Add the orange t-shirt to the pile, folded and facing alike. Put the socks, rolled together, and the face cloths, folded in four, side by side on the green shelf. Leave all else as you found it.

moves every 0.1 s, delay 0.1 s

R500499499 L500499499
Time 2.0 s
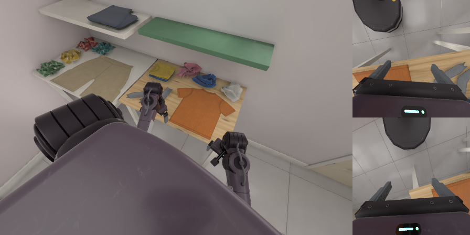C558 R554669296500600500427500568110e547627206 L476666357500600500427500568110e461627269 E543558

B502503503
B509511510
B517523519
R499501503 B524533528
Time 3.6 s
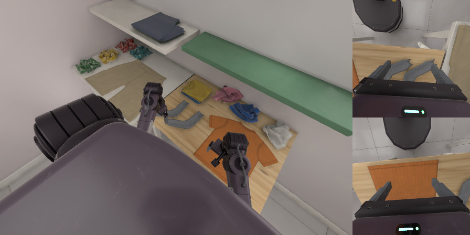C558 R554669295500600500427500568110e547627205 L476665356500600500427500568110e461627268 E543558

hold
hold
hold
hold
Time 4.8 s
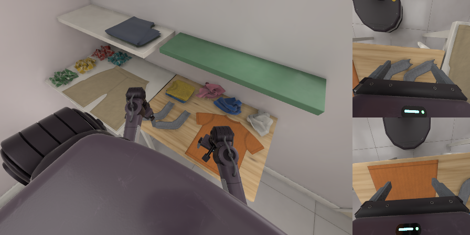C557 R540669306500600500414500551110e552627217 L451666349500600500414500551110e455627259 E531557

E415495
E447497
hold
hold
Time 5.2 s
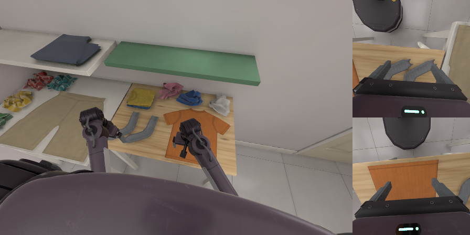C556 R514669314500600500402500519110e555627235 L416666325500600500402500519110e449627242 E511556

hold
hold
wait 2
B501500500
B509499500
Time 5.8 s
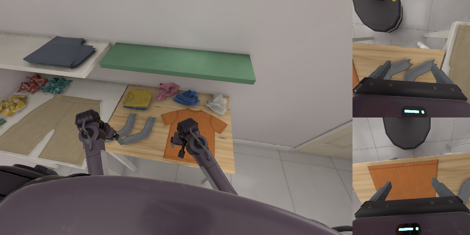C556 R513669314500600500402500517110e555627236 L414666323500600500402500518110e449627241 E510556

B521498500
B530498500
B530498500
B523498500
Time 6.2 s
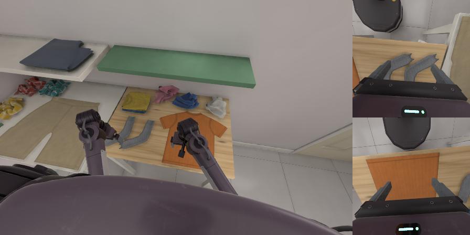C556 R513669315500600500402500517110e555627235 L414666324500600500402500518110e449627241 E510556

hold
hold
hold
hold
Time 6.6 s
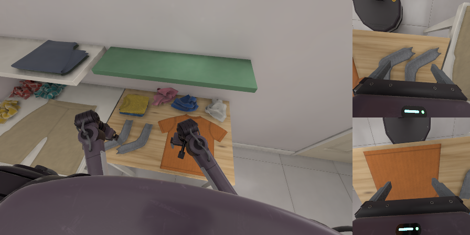C556 R513669313500600500402500517110e556627234 L414666322500600500402500518110e449627240 E510556

hold
hold
hold
hold
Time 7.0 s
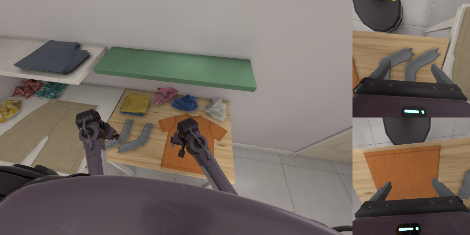C556 R513669315500600500402500517110e555627235 L414666323500600500402500518110e449627241 E510556

hold
hold
R501500499 L501500499
R501506501e499506502 L501505501e499506502
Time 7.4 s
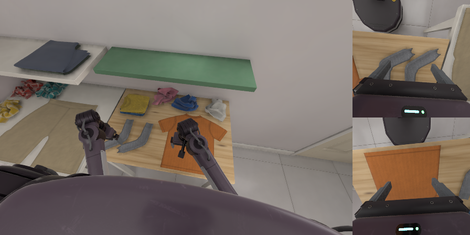C556 R513669314500600500402500517110e556627236 L414666323500600500402500518110e449627241 E510556

R501514500e499514501 L501513500e499515502
R500519499e499520500 L500519499e499520501
R500520499e499521501 L500521498e499521500
R501518499e500521501 L501518498e499521501
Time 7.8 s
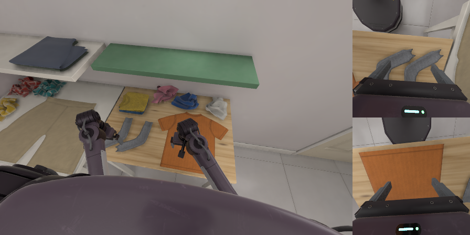C556 R513670314500600500402500518110e555626235 L414667323500600500402500518110e449626241 E510556

R501512499e500514501 L501511499e499515501
hold
hold
hold
